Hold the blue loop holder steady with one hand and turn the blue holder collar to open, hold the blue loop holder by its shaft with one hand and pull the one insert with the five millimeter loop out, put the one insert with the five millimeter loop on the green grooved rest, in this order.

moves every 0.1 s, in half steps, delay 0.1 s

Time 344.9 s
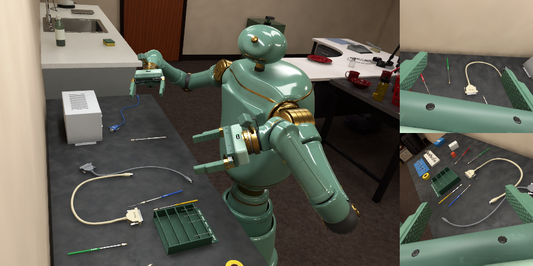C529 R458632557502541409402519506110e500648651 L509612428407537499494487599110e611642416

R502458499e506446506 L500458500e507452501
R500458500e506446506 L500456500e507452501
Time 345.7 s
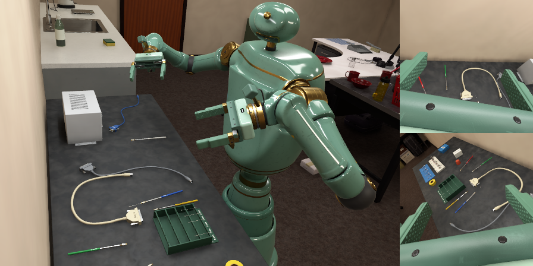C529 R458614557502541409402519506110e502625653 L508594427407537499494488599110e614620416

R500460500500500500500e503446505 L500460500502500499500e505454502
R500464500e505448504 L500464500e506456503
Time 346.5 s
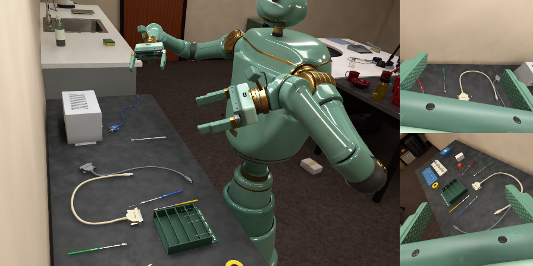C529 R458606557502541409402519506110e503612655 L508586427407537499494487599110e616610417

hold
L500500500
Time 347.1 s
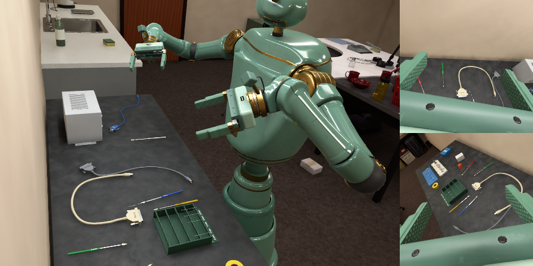C529 R458606557502541409402519506110e503612655 L507593427412547505494478597110e614610417

L506622511551512447500e477510499
L516632525562516438500e471510498
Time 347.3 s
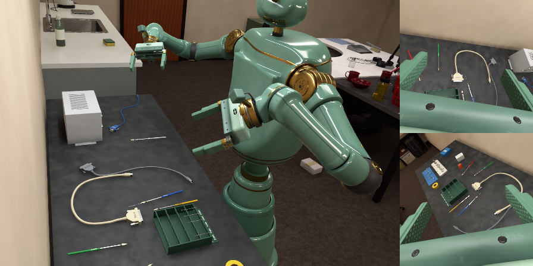C529 R458606557502541409402519506110e503612655 L507606427422560518492462592110e612612417

L530630543570520432500e464510497
L542614555573524430500e460508497
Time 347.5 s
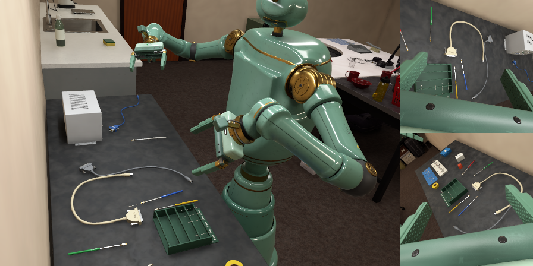C529 R458606557502541409402519506110e503612655 L510620431439570539486443581110e608613417

L550588562578526430500e458506498
L555556559578526434500e458504498
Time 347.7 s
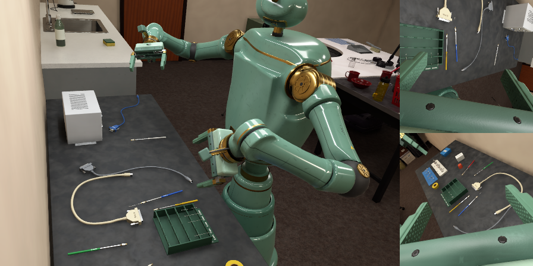C529 R458606557502541409402519506110e503612655 L515630437462568563476427564110e604614416

L551528547577524441500e458504498
L541506532574520448500e461502499
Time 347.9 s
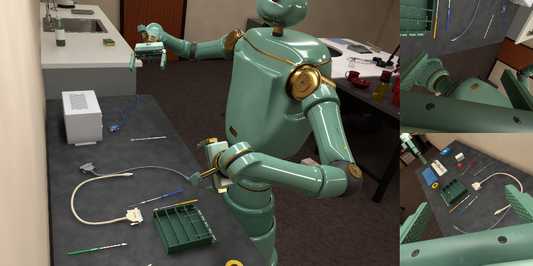C529 R458606557502541409402519506110e503612655 L521634443482553583464418545110e600615416

L530488518567514456500e463500500
L519480505558510464500e468498500
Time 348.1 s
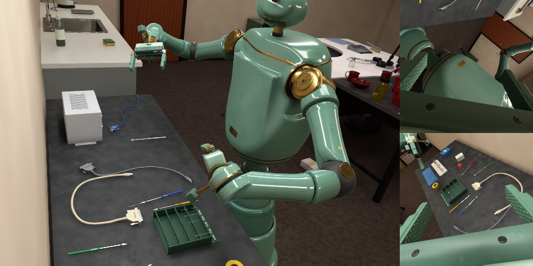C529 R458606557502541409402519506110e503612655 L524633445493533594452416526110e596615416

L511478496545506473500e474498498
L504482491533504482500e479498500
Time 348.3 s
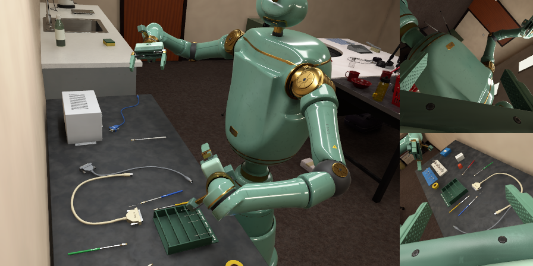C529 R458606557502541409402519506110e503612655 L525631444498517599444418513110e594614416

L502488492522502490500e487498501
L501494497
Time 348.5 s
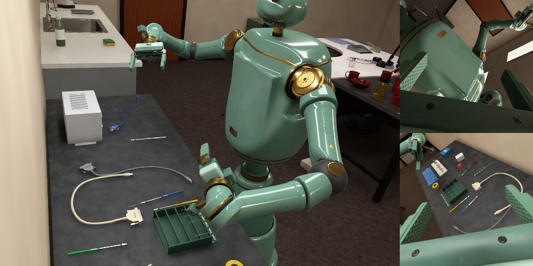C529 R458606557502541409402519506110e503612655 L525629443499508600440420506110e592614416

L503498501502500499500
hold
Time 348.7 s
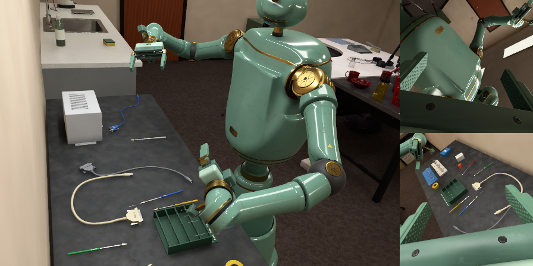C529 R458606557502541409402519506110e503612655 L525629443499507600440420505110e592614416

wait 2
R501498497499500498500
R501498493496500497500
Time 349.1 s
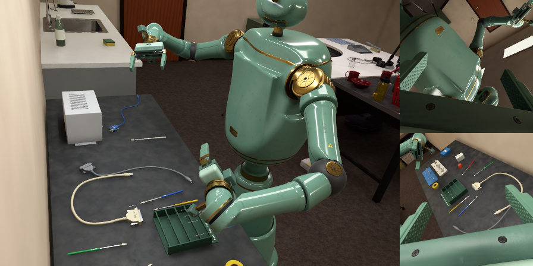C529 R458606557502541409402519506110e503612655 L525629443499507600440420505110e592614416

R499498482492500498500e496508493
R497498470485500497500e494512489
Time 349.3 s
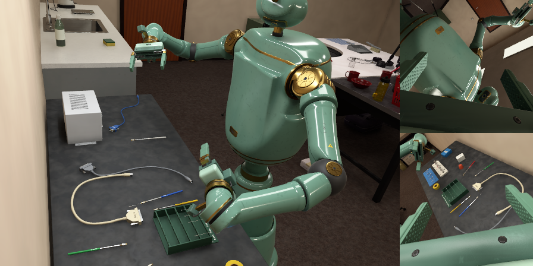C529 R458606556502539408402520506110e502613654 L525629443499507600440420505110e592614416

R494494460477500496500e492518482
R493494449471502493500e492524477
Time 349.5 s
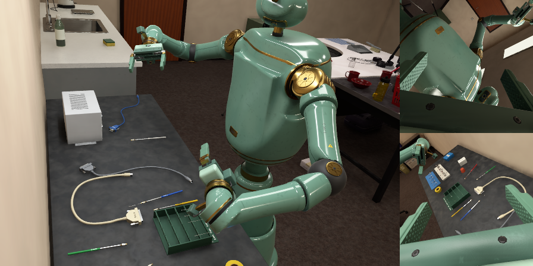C529 R458606552503534406403522505110e502614652 L525629443499507600440420505110e592614416

R490494441467504491500e489528472
R488494433465508487500e488532466
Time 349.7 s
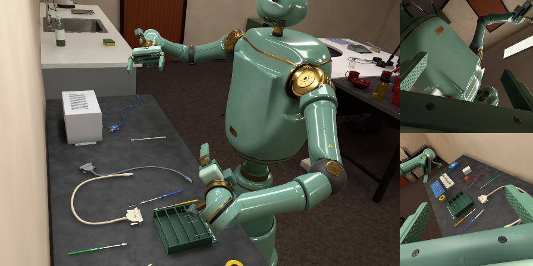C529 R456605546503523403403525503110e500617649 L525629443499507600440420505110e592614416

R484494426464512484500e486536458
R481498419462514480500e487538452 L500498500
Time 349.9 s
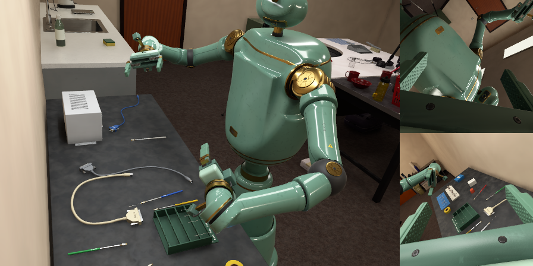C529 R455605539501511401405530502110e499621645 L525629443499507600440420505110e592614416

R479506416462518477500e486538446
R474518412467524473500e486538441
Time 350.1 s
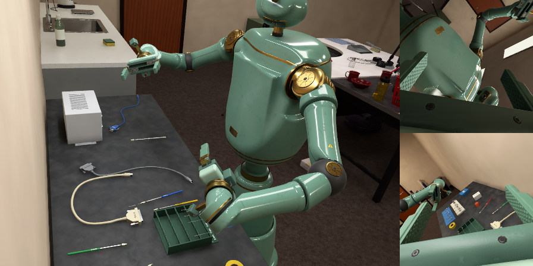C529 R453605531496498400407537502110e497624639 L525629443499507600440420505110e592614416

R475534409473528467500e485538435
R480550406481530465500e487534432
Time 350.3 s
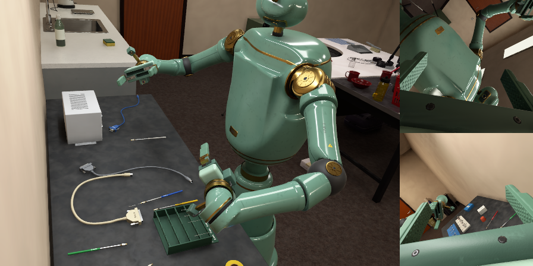C529 R450608521487487402412547506110e495628633 L525629443499507600440420505110e592614416

R487570402491530464500
R498590401502532462500
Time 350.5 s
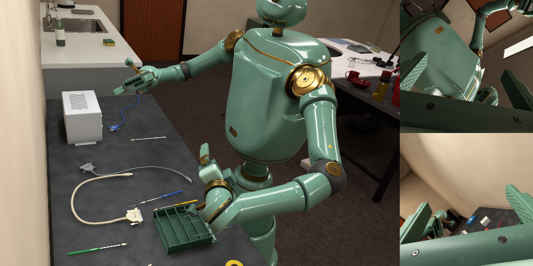C529 R448613511475484404419558511110e494632625 L525629443499507600440420505110e592614416

R511608405512532464500e490522421
R529620411521530468500e495520421
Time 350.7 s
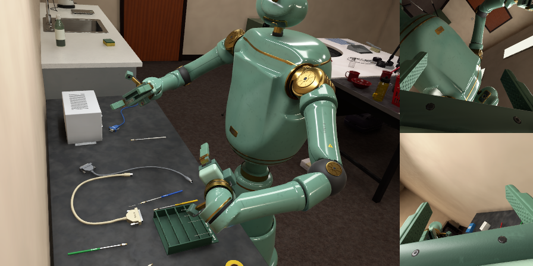C529 R448623501463489408429567521110e493634617 L525629443499507600440420505110e592614416

R546632418533526473500e496516418
R558634431543522479500e495506421
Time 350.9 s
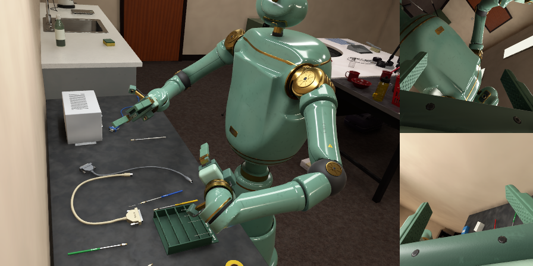C529 R451636492453501412439572533110e493636608 L525629443499507600440420505110e592614416

R571634447549518485500e496502422
R578626464552516492500e498498426
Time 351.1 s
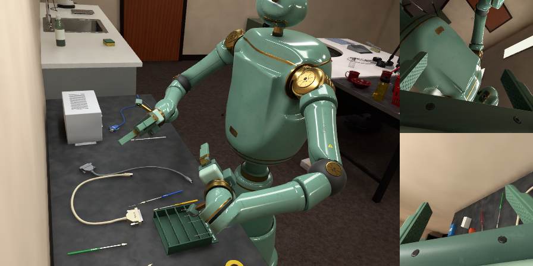C529 R457651485448518417447570549110e493637600 L525629443499507600440420505110e592614416

R578614480554512498500e500498429
R574600493555508504500e503494435
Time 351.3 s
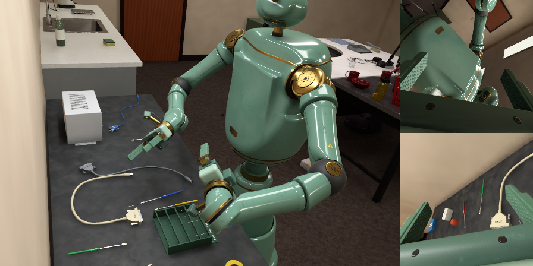C529 R465664482444534425452560563110e493637593 L525629443499507600440420505110e592614416

R566584504553504509500e506494440
R560570513551502513500e506492444
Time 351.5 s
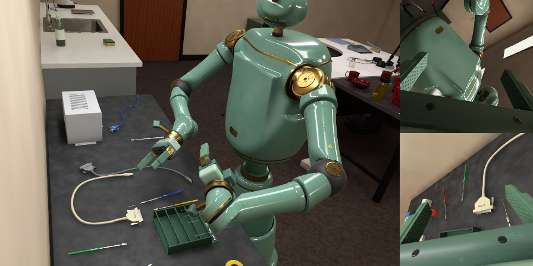C529 R472673482441546434452546575110e494636586 L525629443499507600440420505110e592614416

R551558518546500513500e505492451
R540542519540498514500e506492458
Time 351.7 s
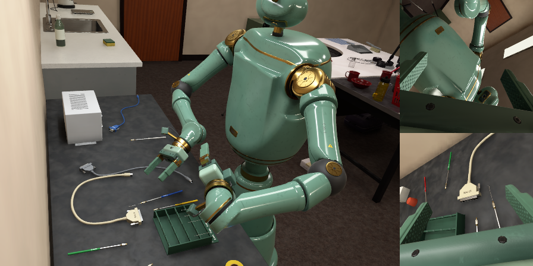C529 R478680483438554443450530581110e494635581 L525629443499507600440420505110e592614416

R531532519536498515500e506492465
R523522517527498512500e507494471
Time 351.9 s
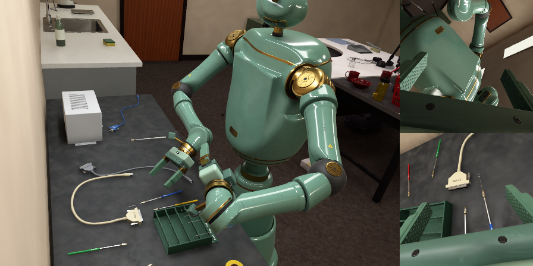C529 R482684485436558450448516584110e495635578 L525629443499507600440420505110e592614416

R517514514521498509500e505496479
R511508508513498507500e503496485
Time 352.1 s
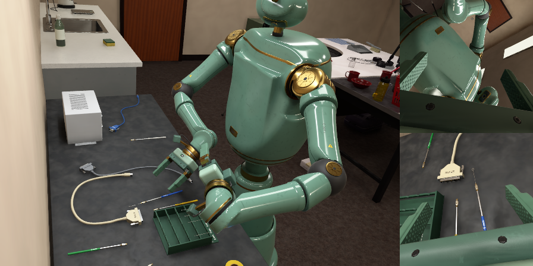C529 R484686487434559455447505585110e496634575 L525629443499507600440420505110e592614416

R506504506507500505500
hold
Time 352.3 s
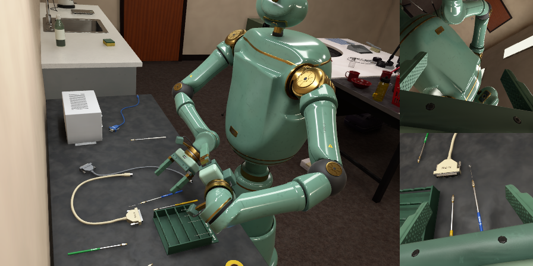C529 R485687488432560457447501585110e496634574 L525629443499507600440420505110e592614416

hold
hold
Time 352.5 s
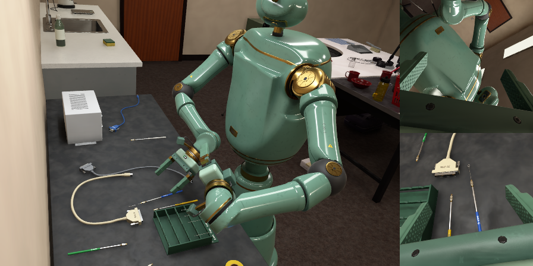C529 R485687488432560458447500585110e496634574 L525629443499507600440420505110e592614416

R495512498499500498473
R487524498499500498460
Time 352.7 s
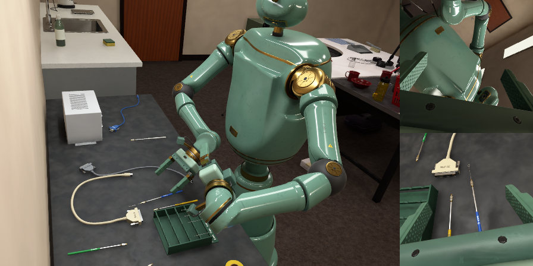C529 R485688488432560457447500585104e496634574 L525629443499507600440420505110e592614416

R483530498500500500460
R483532498500500500460
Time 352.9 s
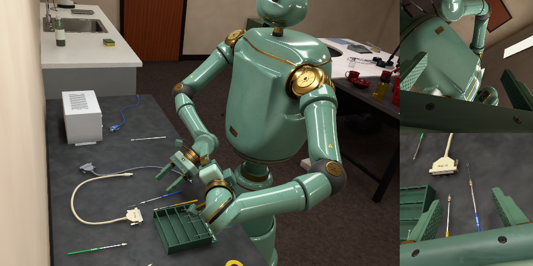C529 R483691488432560458447500585064e496634574 L525629443499507600440420505110e592614416

R483534498499500498462
R486536499501500497483
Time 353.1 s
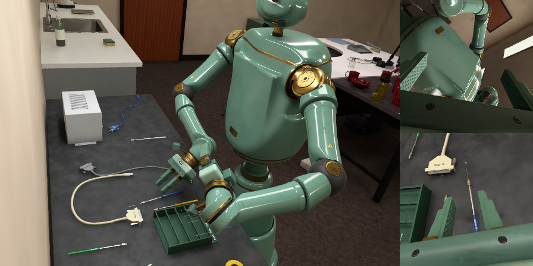C529 R481695487432560458447500585026e497634573 L525629443499507600440420505110e592614416

R491534500
R496530500500500500500
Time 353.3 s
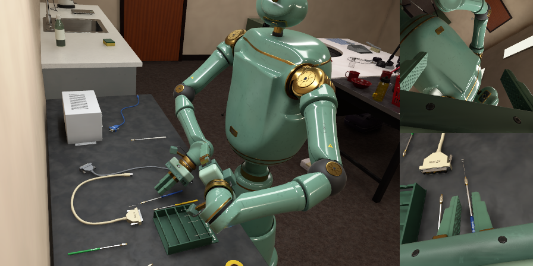C529 R479699487432561458447500585018e498635572 L525629443499507600440420505110e592614416

R500518500
R500506500
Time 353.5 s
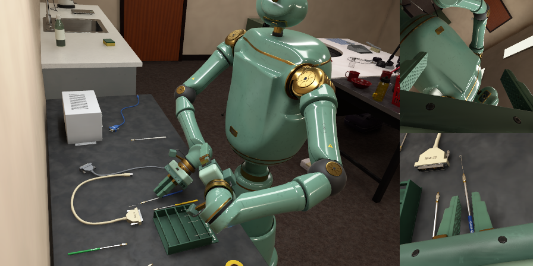C529 R479701487432560458447500585018e499635572 L525629443499507600440420505110e592614416

hold
hold
hold
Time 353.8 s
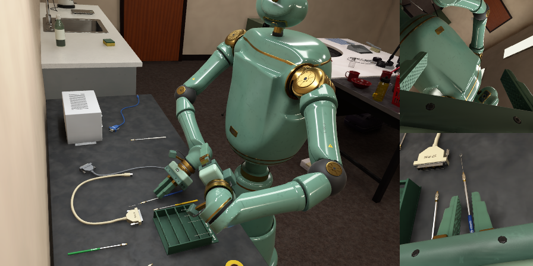C529 R479701487432560458447500585018e499635572 L525629443499507600440420505110e592614416

hold
R500502500
R502506499
R504508498501502502500
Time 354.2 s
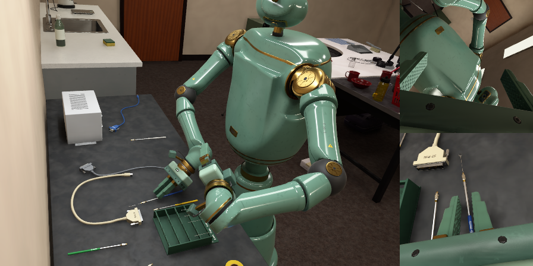C529 R479702487432560458447500585018e499636571 L525629443499507600440420505110e592614416

R502510499
R502510499
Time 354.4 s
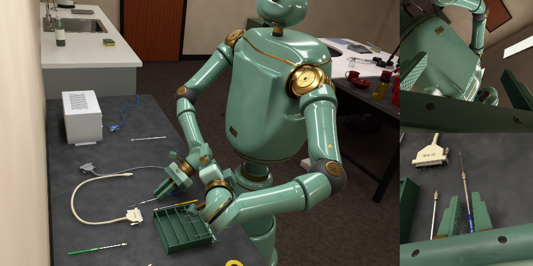C529 R479703487431560459448500585018e500636571 L525629443499507600440420505110e592614416

R501508502
R501506502
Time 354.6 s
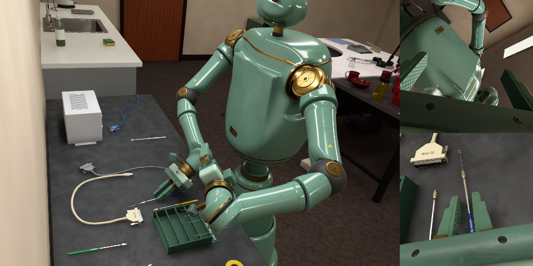C529 R479703487431560459448500585018e501636570 L525629443499507600440420505110e592614416

R500500500
hold
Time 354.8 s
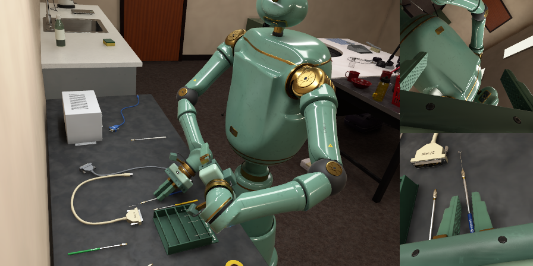C529 R479703487431559459448499585018e501637570 L525629443499507600440420505110e592614416

hold
hold
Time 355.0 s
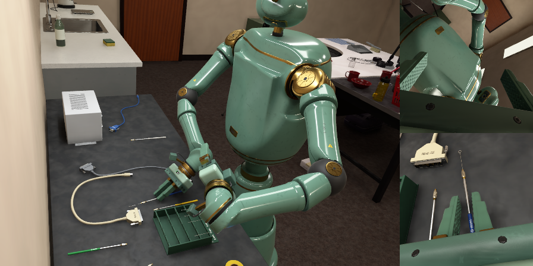C529 R479703487431560459448499585018e501636570 L525629443499507600440420505110e592614416

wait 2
R501500502499500498482
hold
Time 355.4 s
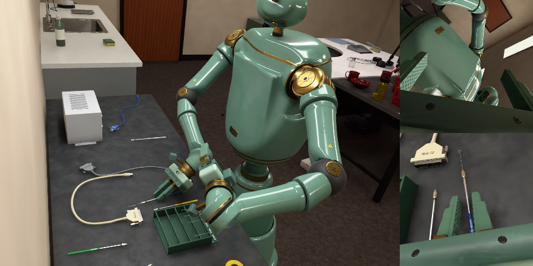C529 R479703487431560459448500585017e501636571 L525629443499507600440420505110e592614416

hold
hold
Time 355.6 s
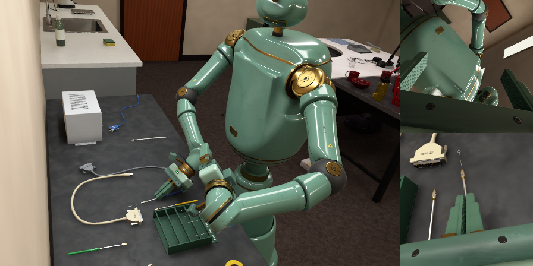C529 R479703487432560458448500585003e501636571 L525629443499507600440420505110e592614416

R500480500 L501500502499500503495
R500450500 L499502507
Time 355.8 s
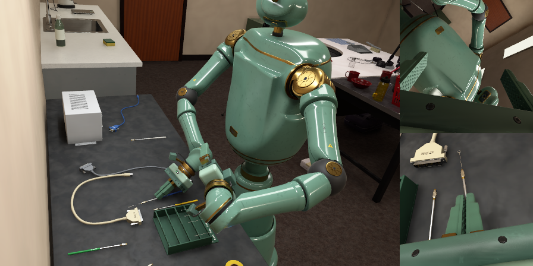C529 R480703487432560459448500585002e500636571 L525629443499507600440420505108e592614416

R503420501498496501500 L500504512498502505494
R508402502498488501500 L499504514498502508500
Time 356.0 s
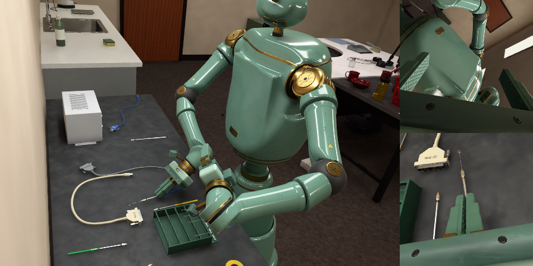C529 R480697487432560458448501585002e497634573 L525629444499507600441419505099e592614416

R518406504496480500500 L499506514499502510492
R529420502493472499500e455460534 L497506515500502512500
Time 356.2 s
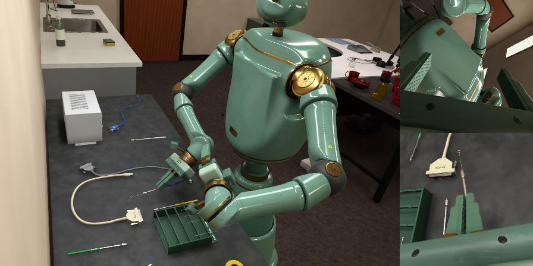C529 R481687487435560454443501582002e492631577 L525630445500508600444417507091e592615416

R535438501491466500500 L497508515498502513491
R538448502493462499500 L498506517497502511500
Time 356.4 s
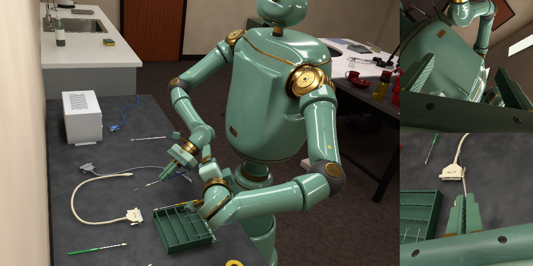C529 R484679487440559446435504576002e488627580 L525631447500508600448415507082e592616417

R538454502492462498500 L498506517497502511491
R540454503492462498500 L496508518498502513500
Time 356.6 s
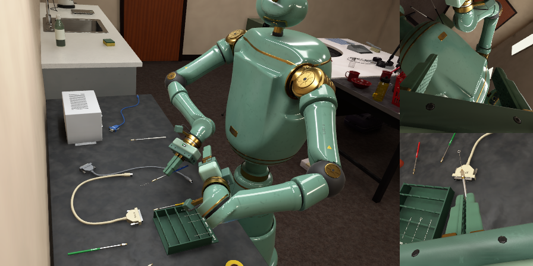C529 R488674487448558437425506566002e484623584 L524631449501509600451413509073e592616417

R540456503492464498500 L496508518498502513492
R541456505492464498500 L498508517498502513500
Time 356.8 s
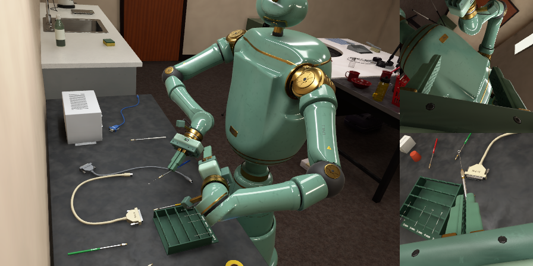C529 R492669487458556429418508556002e481618587 L524632450501510599455411510065e592617418

R540456506492462498500 L498506517498502513491
R541456507492462498500 L498506517498502513500
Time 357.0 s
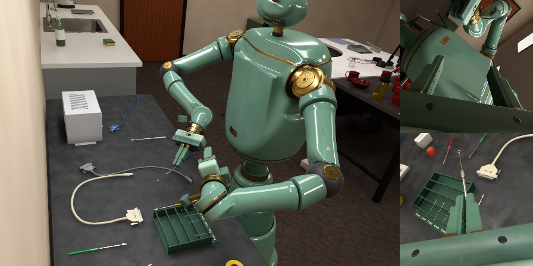C529 R496665488467554423411511545002e479614590 L524633452502511599459409511056e592618418

R541454507492462498500 L498506517497502511492
R542454506492462498500 L498508517497502511500
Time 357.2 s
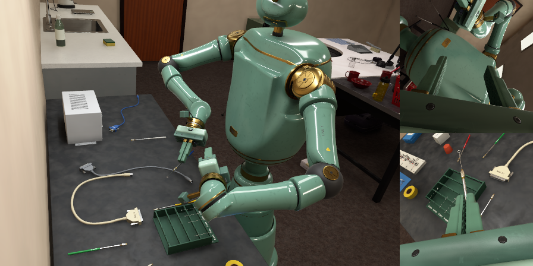C529 R500660488478552417406513533002e476609592 L523634454502512599464408512048e592618418

R542454506492462498500 L498508517498502513492
R541454507492462498500 L498508517500502512500
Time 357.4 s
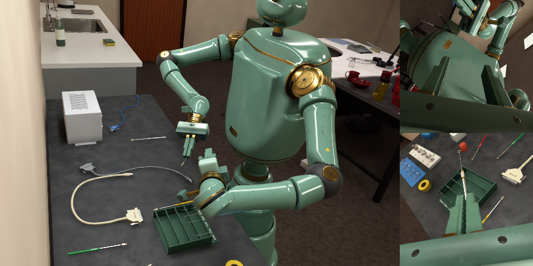C529 R505656488490550414403514520002e475604594 L523635456502513599467406513040e592619418

R540456510492462498500 L497506515499502510494
R542456509492462498500 L499504514498502508500
